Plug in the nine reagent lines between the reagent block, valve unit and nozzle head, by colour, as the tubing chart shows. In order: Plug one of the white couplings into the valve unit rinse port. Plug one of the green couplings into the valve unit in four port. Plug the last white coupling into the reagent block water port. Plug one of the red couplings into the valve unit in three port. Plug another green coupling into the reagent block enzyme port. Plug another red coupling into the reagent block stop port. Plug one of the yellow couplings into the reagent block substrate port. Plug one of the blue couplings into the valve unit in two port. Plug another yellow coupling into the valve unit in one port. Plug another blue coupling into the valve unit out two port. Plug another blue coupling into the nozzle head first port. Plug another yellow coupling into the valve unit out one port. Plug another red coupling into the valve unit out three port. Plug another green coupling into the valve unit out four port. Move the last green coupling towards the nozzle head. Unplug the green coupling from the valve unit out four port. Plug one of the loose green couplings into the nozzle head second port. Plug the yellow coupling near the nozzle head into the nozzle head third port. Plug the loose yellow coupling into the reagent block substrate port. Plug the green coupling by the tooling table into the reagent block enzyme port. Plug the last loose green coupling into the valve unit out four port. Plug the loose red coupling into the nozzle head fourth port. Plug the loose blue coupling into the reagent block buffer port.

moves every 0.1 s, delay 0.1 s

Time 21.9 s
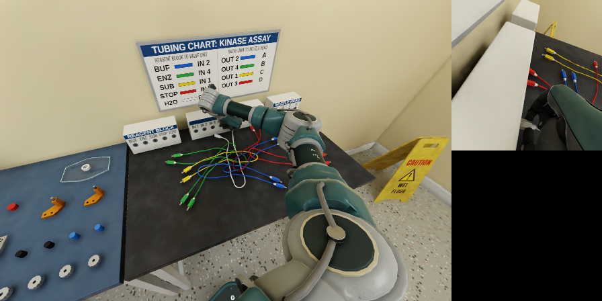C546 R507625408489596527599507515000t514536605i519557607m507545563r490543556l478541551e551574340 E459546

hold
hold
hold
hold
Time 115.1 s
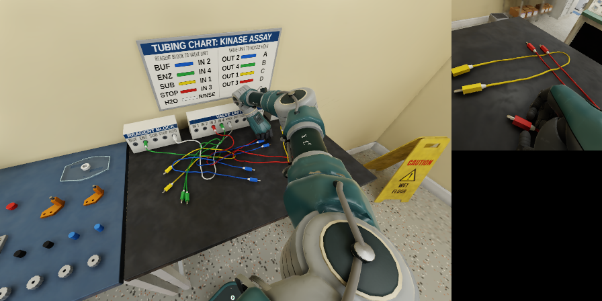C546 R548633405521595521557505418009t517530606i518564608m506543574r490541566l478539559e547560343 E459546

hold
Rr501500501
Rt501503500i500497500
Rt500505500i500495500r500499500
R499504499t500504500
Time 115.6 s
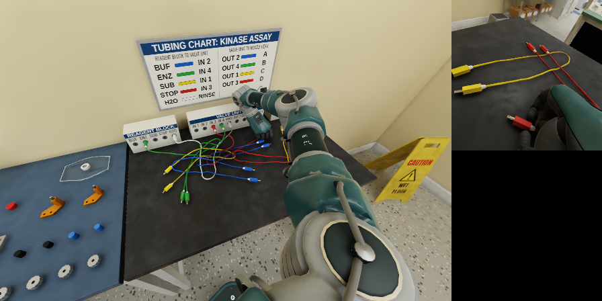C546 R548633405521595521557506418007t517531606i518563608m506543574r490541566l478539559e547560342 E459546

Rt500503500i501495500
Ri500495500
Rt500498500i500499500
Rt501505496i501494496m500500499r500501499l501500499
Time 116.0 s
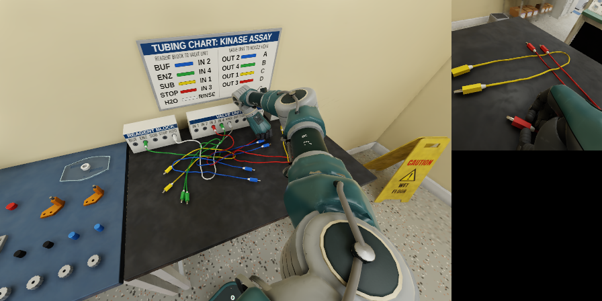C546 R548633405521595522557506418002t517534607i518558608m506543574r490540566l478539559e547560342 E459546

Rt501510494i502491494m500500497r500500497l501500497
Rt501509496i501492496
R500504499t501510495i502490495m500500497r501500497l501500497
Rt501511495i502489495m500500497l500501498
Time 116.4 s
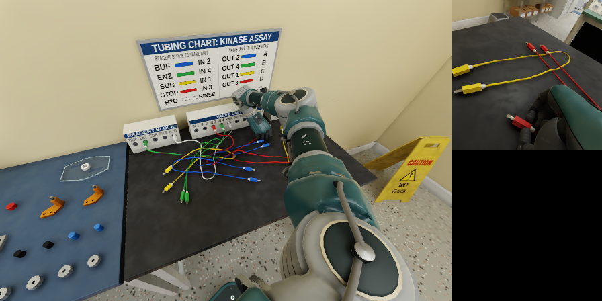C546 R548634405521595522557506418001t518534606i518558607m507543571r490539563l479539557e547560342 E459546

Rt501512494m500500497r500501498
Ri502488494m500500497l500501499
hold
Rt501514492i502487493m500501498r500501499l500501499
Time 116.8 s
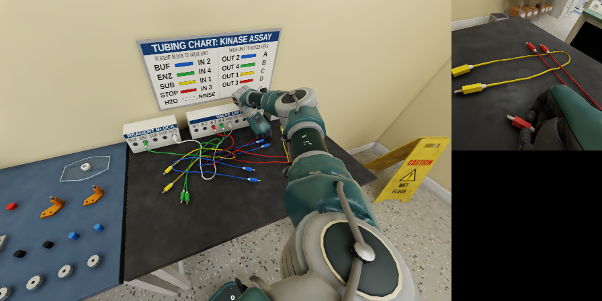C546 R548634405521595522557506418001t518534606i518557607m507543567r490540560l478540554e547560342 E459546

hold
hold
Rt503516491i496487493m500500499r500501499l501500499
hold
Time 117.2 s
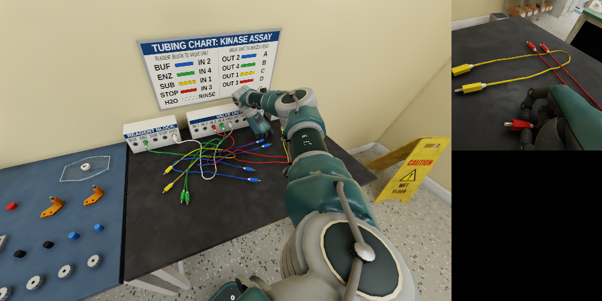C546 R548634405521595522557506418001t515534606i526555607m507544566r490540559l478541554e548560342 E459546

Rt505517490i496487492r500501499
Ri500485491r500501499
hold
Rt505518489i502484490m500501499r500501499l500500499
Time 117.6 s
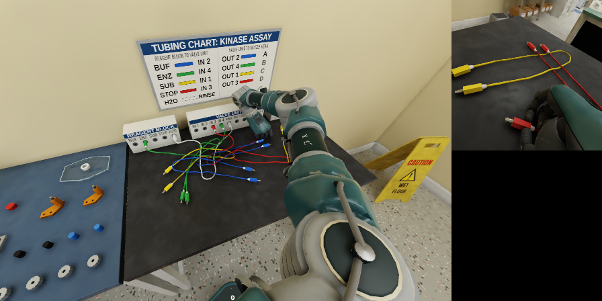C546 R548634405522595523557506418001t517534606i520557607m507544565r490541558l479541553e548560342 E459546

hold
Rt504520488i503483489m500500499r499501499
hold
R499502498
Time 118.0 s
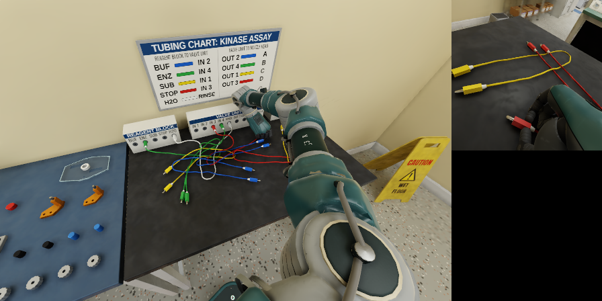C546 R548634405522595523557506418002t518534606i519557607m507545564r490542557l478541552e548560342 E459546

R499496498t504521487i504482488m500500499r500501499l500501499
R498488498
R493476495502498500500t504519489i504483489m500501499
R484468491503494501500t503514492i503487491m500501498r500501499l500500499
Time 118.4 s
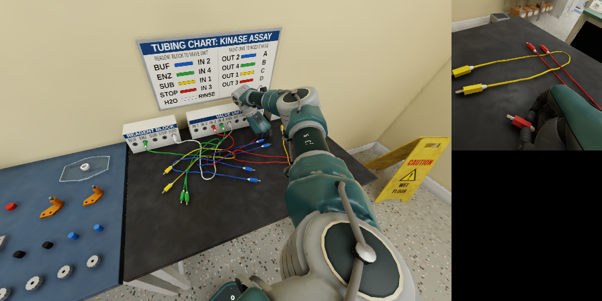C546 R547631404522595523558507419001t518535606i518557608m507545563r490543556l478542551e550557341 E459546

R469467485505489502500t502510495i502490494
R455470480506485503500t502512494i502488493m500500499
R447474477506483503500t502514492i503486491e504484498
R445477477505482502500t502516491i503485490m500500501
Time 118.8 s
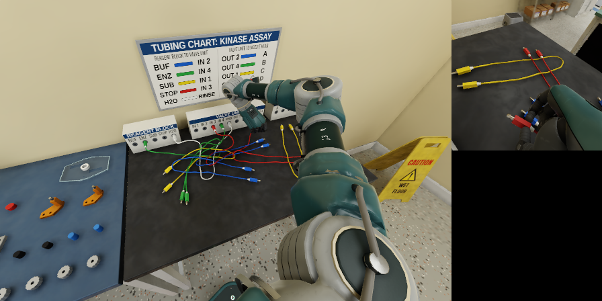C546 R532618398513593533571515431002t518535606i518557608m507546562r490544555l478542550e556549339 E459546

R444480477504481501500t503518489i504483488l501500501
R444483476503481500500t503520488i504481487
R443487476502481498500i504481486
R442490476501481497500
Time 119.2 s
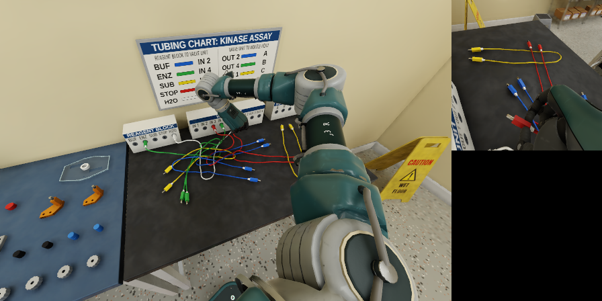C546 R508609389502591541587518454001t518535606i518557608m507546562r490544555l478542551e549545341 E459546

R441494476501481495500t503518489i504483488e460491505
R441497475501480494500t502514492i503486491m500500499l500500499
R441501475500480492500t502509495i502490494r500500499e447493501
R442505476500480490500t502509496i502491495e441490496
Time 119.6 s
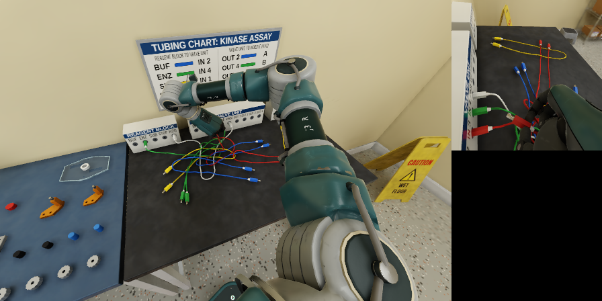C546 R483608380498591542598511482001t518535606i518557608m507546562r490544555l478542550e530541342 E459546

R442508476502480489500e437494492
R443511476503480488500t501509496m500500501r500500501l500500501
R447514477504481487500
R451516481504483486500
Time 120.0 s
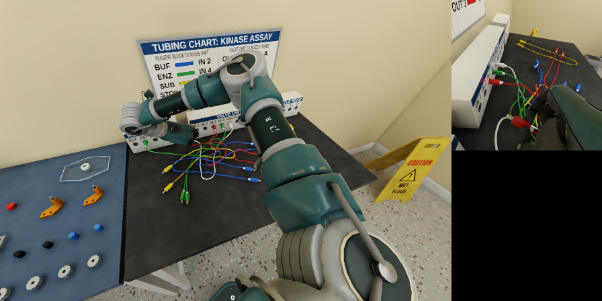C546 R459612370501590544599494511002t518535606i519557608m507546562r490543555l478542550e504541338 E459546

R460519490505485487500
R470520501505488490500
R486517512503493494500e483519492
R498512519t502511494i502489492l501500500e495517499
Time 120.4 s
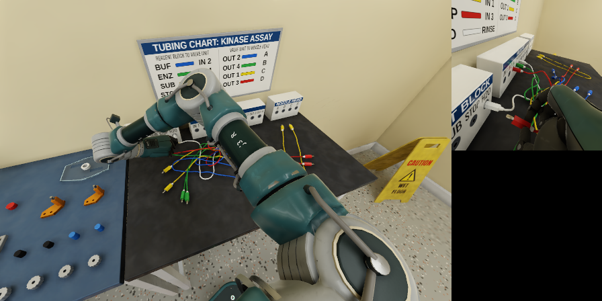C546 R444620369507586550592475529002t518535606i519557608m507546563r490543556l477542551e488549331 E459546

R504509519t501510495i501489493
R503506515t501509496i500490494
R501503509
R499500505i502491494
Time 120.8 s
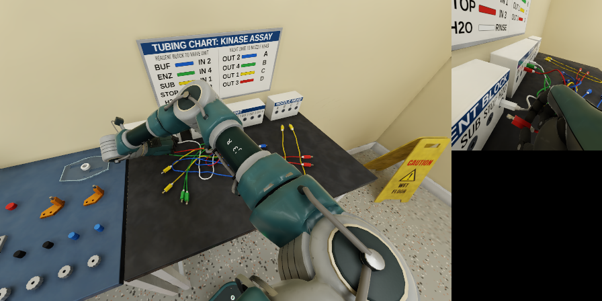C546 R444624376508586551592474529002t518535606i518557608m507546563r490543556l478542551e488552332 E459546

R499500502
hold
hold
R500499498t501510495i502490494
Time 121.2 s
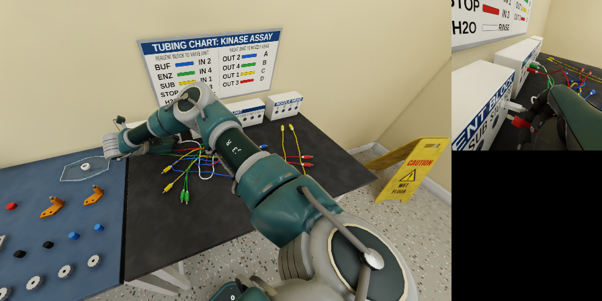C546 R444624378507586551592475530002t518535606i518557608m507546563r490543556l478542551e488553332 E459546

hold
hold
hold
hold
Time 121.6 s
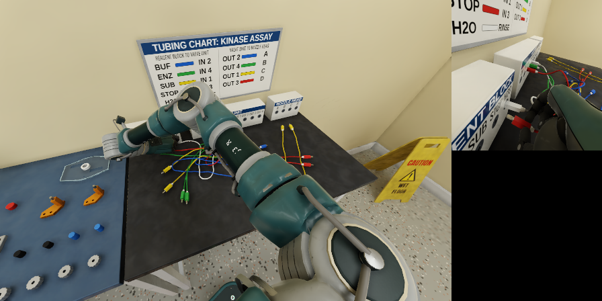C546 R444624378507586551592475530002t518535606i518557608m507546563r490543556l478542551e488553332 E459546

hold
hold
hold
hold
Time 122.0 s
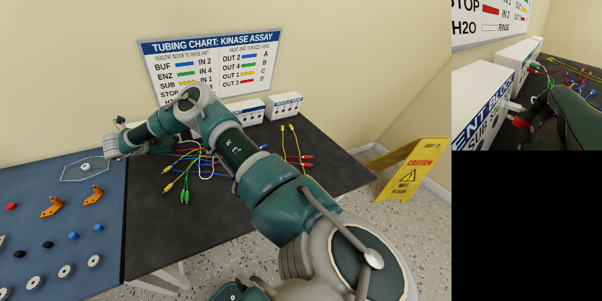C546 R444624378507586551592475530002t518535606i518557608m507546563r490543556l478542551e488553332 E459546

hold
R497499499497500498500
R494498500493500497500
R492498501490500496500
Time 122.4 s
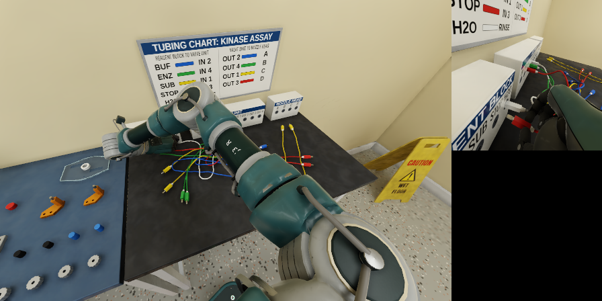C546 R443624378509587548592474530002t518535606i518557608m507546563r490543556l478542551e487553331 E459546

R493498502491501497500
R494498501493501497500
R496498500495500498500
R498499500
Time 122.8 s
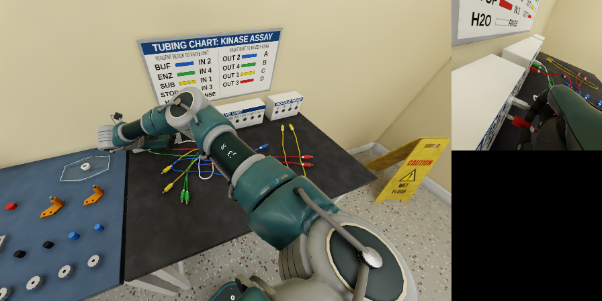C546 R441623378513592537591474533002t518535606i518557608m507546563r490543556l478542551e483555329 E459546

R499499501
R498497500500500500500
R496495498
R497496499t501512494i502487493
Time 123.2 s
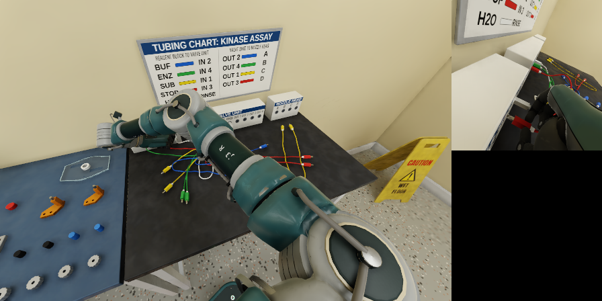C546 R440623379513593535591474534002t518535606i518557608m507546563r490543556l478542551e482555328 E459546

R499499500t501510495i502489494
R500500502t501511494i500487492
R499501502t502513493i498485489
Rt503509495i501489493
